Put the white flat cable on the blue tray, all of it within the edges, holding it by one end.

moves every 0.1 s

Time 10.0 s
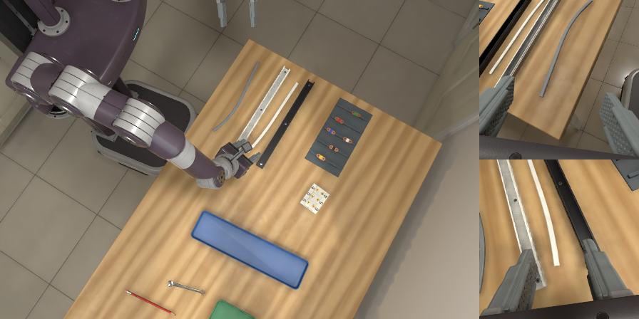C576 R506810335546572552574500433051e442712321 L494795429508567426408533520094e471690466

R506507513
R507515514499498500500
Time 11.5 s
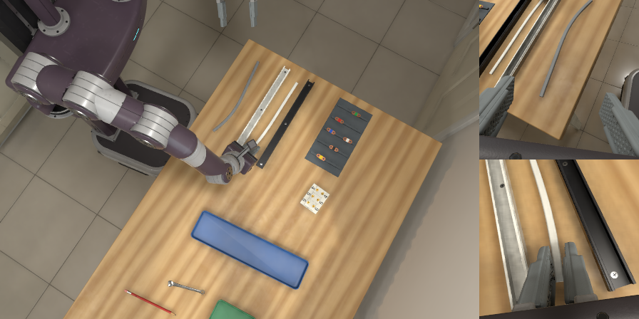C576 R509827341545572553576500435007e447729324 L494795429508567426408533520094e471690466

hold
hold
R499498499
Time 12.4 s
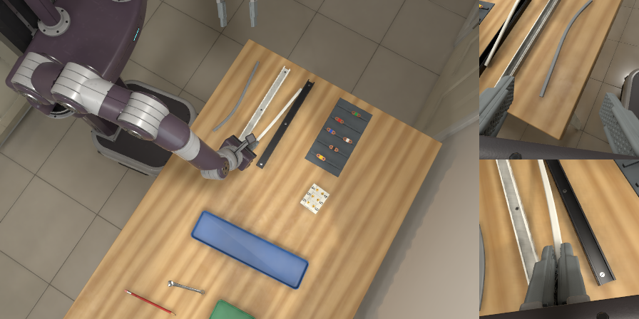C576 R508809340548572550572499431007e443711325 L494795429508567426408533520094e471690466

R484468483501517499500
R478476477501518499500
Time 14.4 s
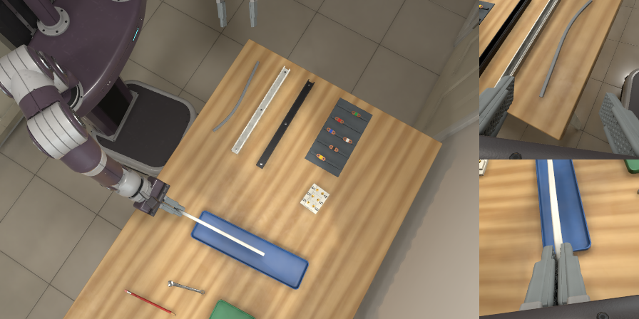C576 R456798282566568468457500410007e409690310 L494795429508567426408533520094e471690466

hold
hold
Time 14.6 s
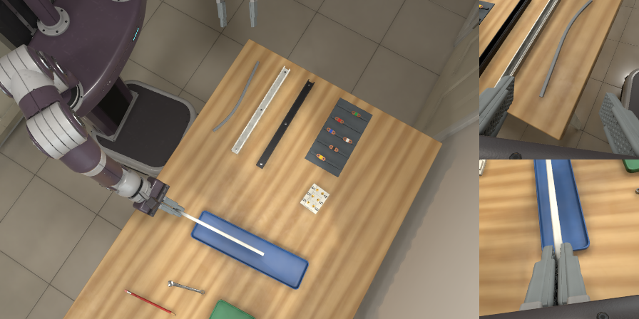C576 R455798282566568468456500410007e409690310 L494795429508567426408533520094e471690466

hold
hold
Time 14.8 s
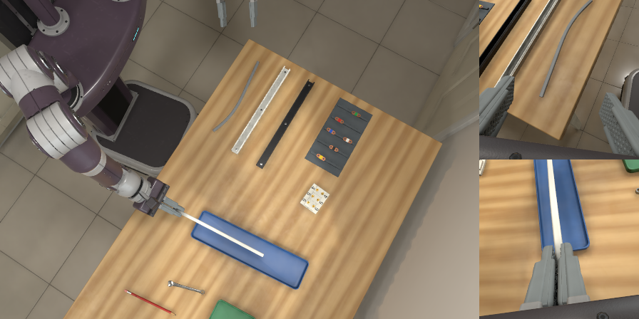C576 R455798282566568468456500410007e409690310 L494795429508567426408533520094e471690466

R509499496
R519500491500500500500
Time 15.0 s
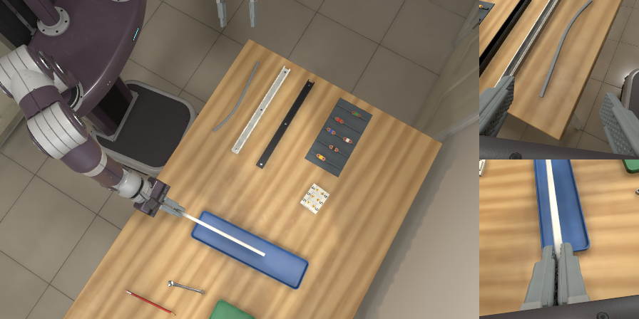C576 R457797281566568468456500410007e410691310 L494795429508567426408533520094e471690466

R525502487500500501500
R529503484500500502500
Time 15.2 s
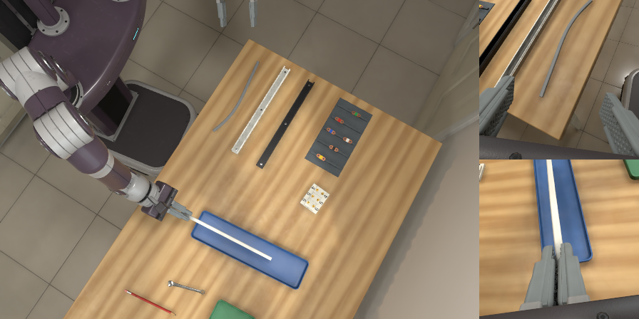C576 R463798279565569468456500410007e413692310 L494795429508567426408533520094e471690466

R533509483501500502500
R534516483501500502500
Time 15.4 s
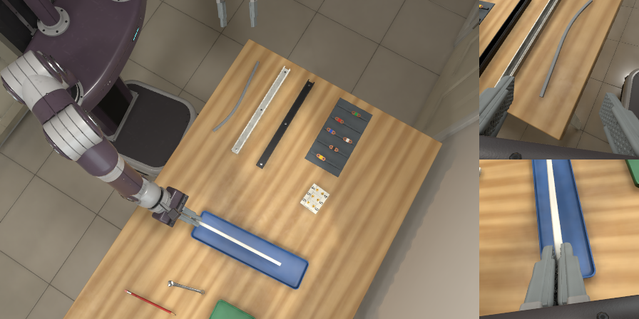C576 R470800275564570469456500410007e417695309 L494795429508567426408533520094e471690466

R527527486500500502500
R518536490500500501500
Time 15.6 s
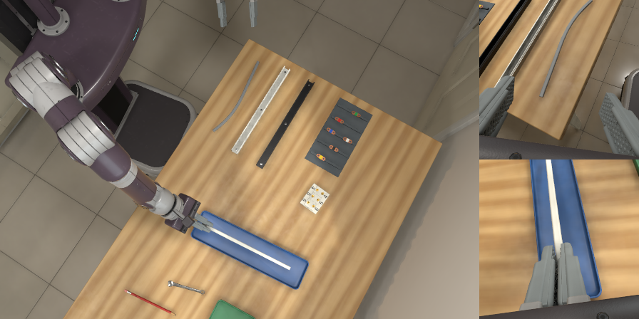C576 R476804272563571470457500410007e421701308 L494795429508567426408533520094e471690466

R508537495500503500500
R501532499500505500500
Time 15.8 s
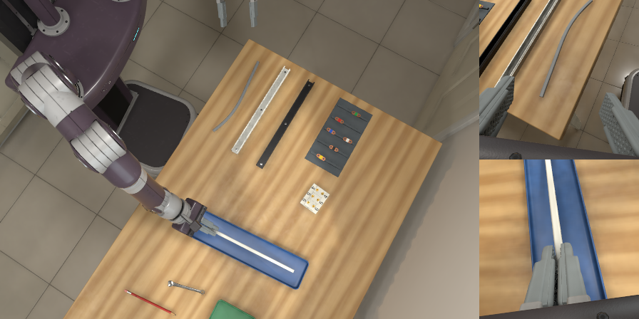C576 R480814270562572469455500411007e424709306 L494795429508567426408533520094e471690466

R498523501499506500500
R498515500499506500500
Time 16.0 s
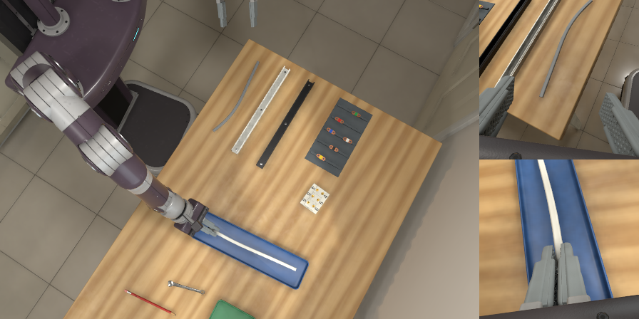C576 R480820270561572466451500413007e426714306 L494795429508567426408533520094e471690466

R499511499500505500500e491519514 Le502501500
R497511501500503500500e484521519 Le503500500
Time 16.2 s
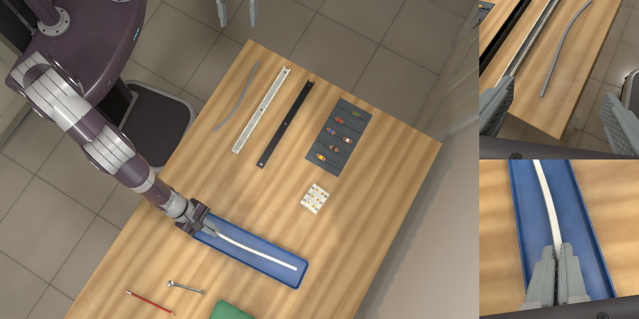C576 R480822270560572464449500414007e425718309 L494795429508567426408533520094e471690466

R496509502e489516512 Le503500500
R498505501500501500500e498509503
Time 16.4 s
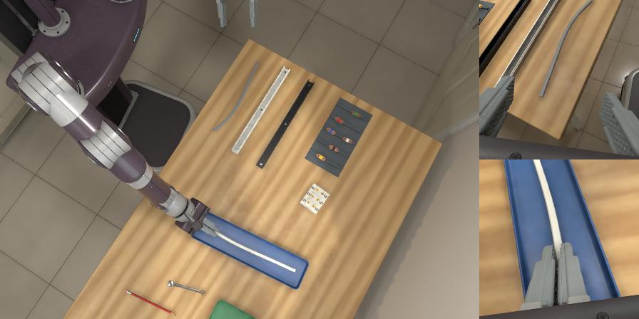C576 R479825271559572463447500415007e422721312 L494795429508567426408533520094e472689466

Re500504500
R499500500
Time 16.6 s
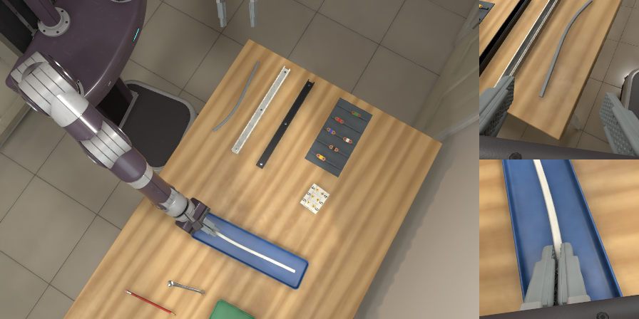C576 R479826271559572463447500415007e422722312 L494795429508567426408533520094e472689466

hold
R499499500500500500531
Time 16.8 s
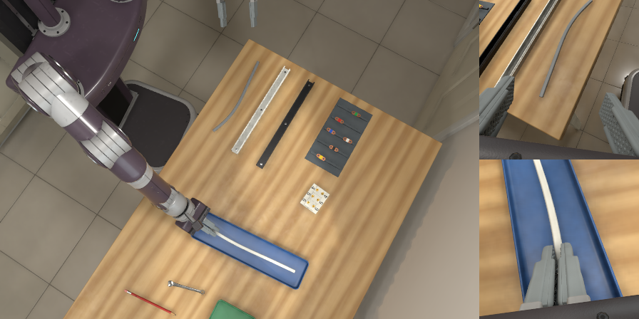C576 R479826271559572463447500415007e422722312 L494795429508567426408533520094e472689466

hold
hold
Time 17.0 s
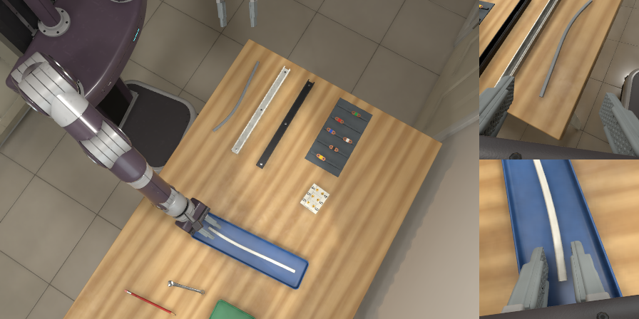C576 R479826271559572463447500415038e422722312 L494795429508567426408533520094e472689466

hold
hold
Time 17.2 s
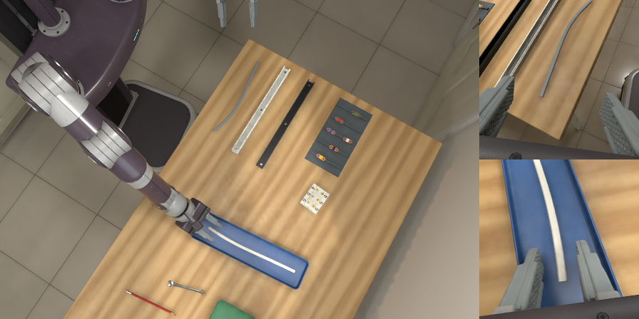C576 R479826271559572463447500415038e422722312 L494795429508567426408533520094e472689466

R498492500
R498483501
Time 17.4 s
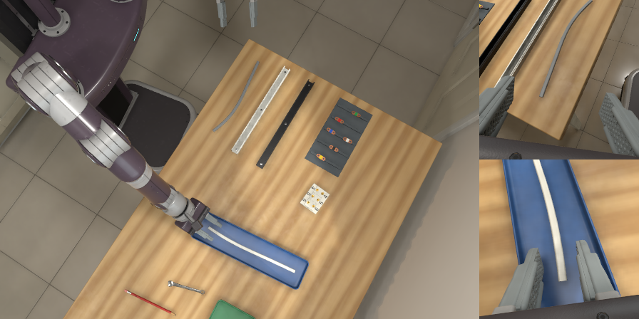C576 R479824270559572463447500416038e422721312 L494795429508567426408533520094e472689466

R495473502
R491467504
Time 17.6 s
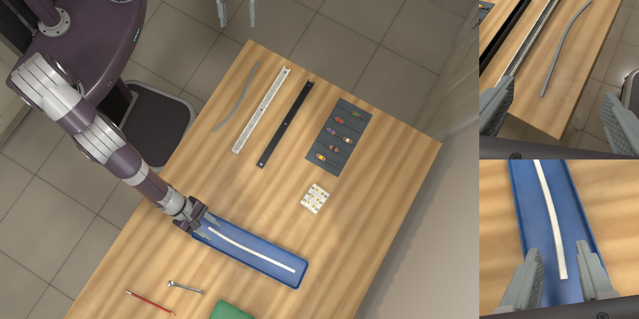C576 R478817271559572463447500416038e420716313 L494795429508567426408533520094e472689466

R486463507
R481461509
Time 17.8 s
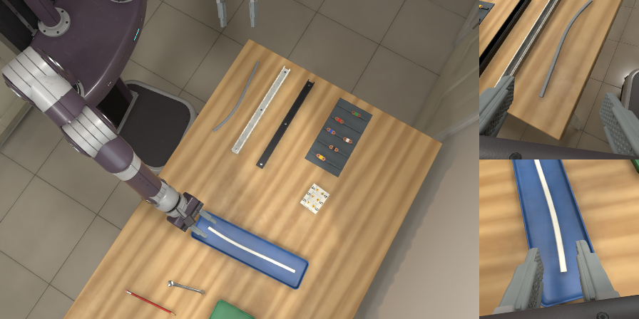C576 R474809273559572463446500416038e417708315 L494795429508567426408533520094e472689466

R477465511
R477471511
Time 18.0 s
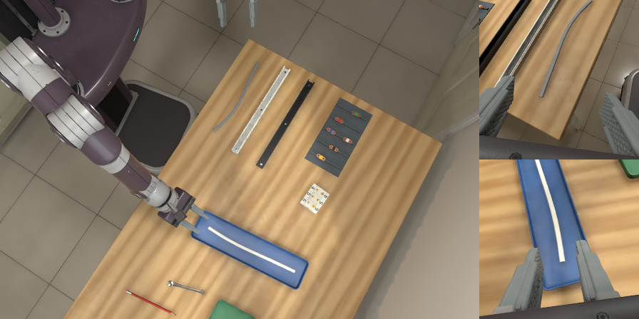C576 R469802275559572462447500416038e413700317 L494795429508567426408533520094e472689466

R479477510
R483483508
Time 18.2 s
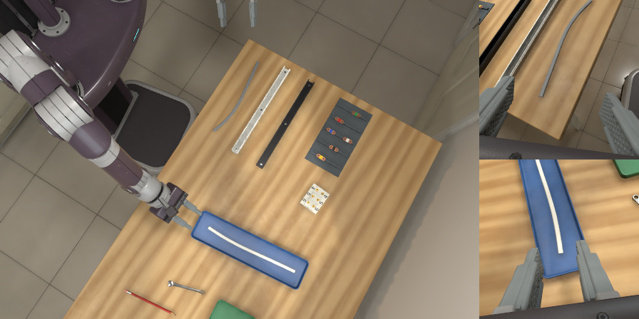C576 R465797277559572462447500416038e409695320 L494795429508567426408533520094e472690466

R490490505
hold
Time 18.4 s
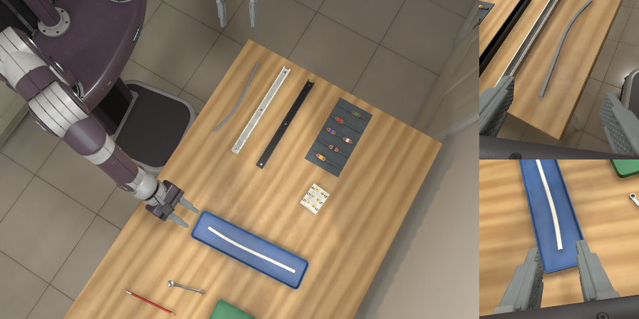C576 R463796278559572463447500416038e408692321 L494795429508567426408533520094e472690466

hold
R499500500
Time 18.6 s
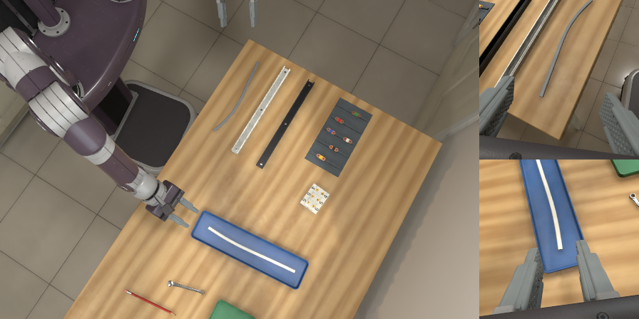C576 R464796278559572463447500415038e408692321 L494795429508567426408533520094e472690466

hold
hold
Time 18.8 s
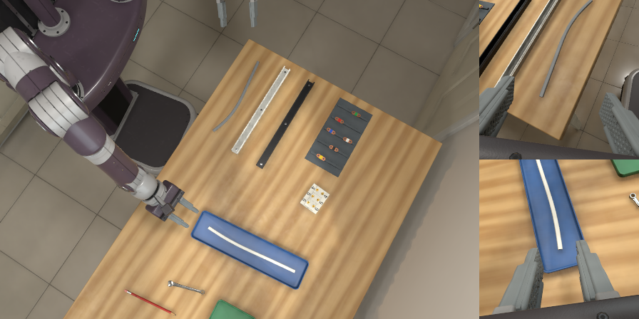C576 R463796278559572463447500415038e408692321 L494795429508567426408533520094e472689466

hold
hold
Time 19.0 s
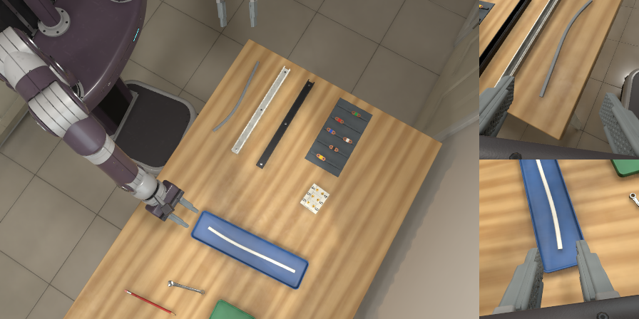C576 R463796278559572463447500415038e408692321 L494795429508567426408533520094e472689466

hold
hold
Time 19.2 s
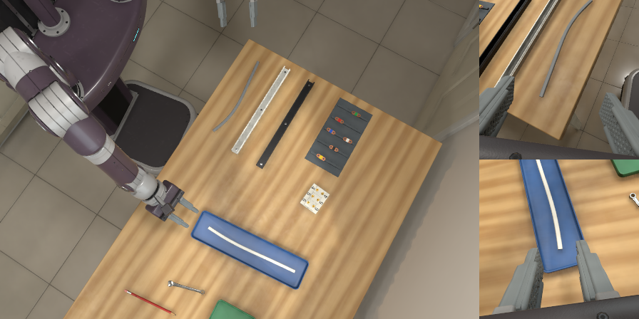C576 R463796278559572463447500415038e408692321 L494795429508567426408533520094e472689466

hold
hold
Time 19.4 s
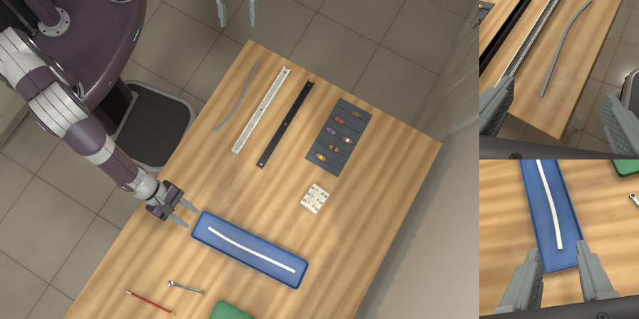C576 R463796278559572463447500415038e408692321 L494795429508567426408533520094e472689466

done
